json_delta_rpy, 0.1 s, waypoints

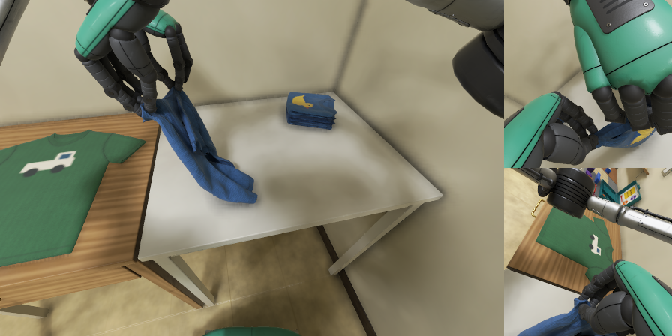R 446 157 260, 12 -6 -99, 8 100 -5, 0, tips 15 43 123, 21 56 126, 4 54 125, -13 50 122, -27 52 109. L 548 149 249, -6 -9 -99, -2 100 -9, 0, tips 17 -43 123, 21 -58 126, 4 -53 124, -13 -49 122, -27 -51 110. Base. Head 0 34. Camera 186 0 406, 68 0 -74, 0 -100 0

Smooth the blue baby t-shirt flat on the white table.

{"right": {"position": {"x": -0.5, "y": -0.4, "z": 15.2}, "rotation": {"roll": 0.4, "pitch": 0.5, "yaw": 0.2}, "thumb": {"thumb_x": 0.8, "thumb_y": 4.4, "thumb_z": -1.7}, "index": {"index_x": -0.6, "index_y": -6.4, "index_z": -2.2}, "middle": {"middle_x": 0.2, "middle_y": -0.6, "middle_z": -0.2}, "ring": {"ring_x": 0.0, "ring_y": 1.5, "ring_z": 0.0}, "little": {"little_x": 0.2, "little_y": 1.6, "little_z": 0.0}}, "left": {"position": {"x": 0.1, "y": 0.8, "z": 14.5}, "rotation": {"roll": 0.3, "pitch": -0.4, "yaw": -0.1}, "thumb": {"thumb_x": 0.9, "thumb_y": -17.9, "thumb_z": -8.0}, "index": {"index_x": -1.3, "index_y": 15.0, "index_z": -6.0}, "middle": {"middle_x": 0.2, "middle_y": 3.9, "middle_z": -2.0}, "ring": {"ring_x": 0.0, "ring_y": -1.5, "ring_z": 0.0}, "little": {"little_x": 0.1, "little_y": 0.0, "little_z": 0.0}}, "head": {"pan": -0.6, "tilt": 0.1}}
